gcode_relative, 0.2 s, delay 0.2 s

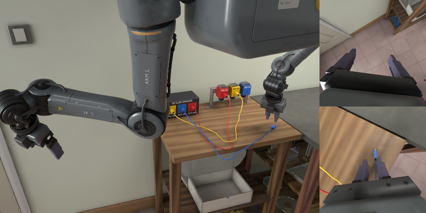R 291 -488 73, 17 -35 -92, -91 -42 -1, 27. L 335 483 203, 37 -20 -91, -75 -64 -16, 94. Base. Camera -403 440 663, 80 -39 -45, -45 -89 -2

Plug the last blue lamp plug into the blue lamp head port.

T1 G91 G1 X-0.4 Y-1.6 Z-5.1 A0.1 B0.1 C-0.4 S27.2
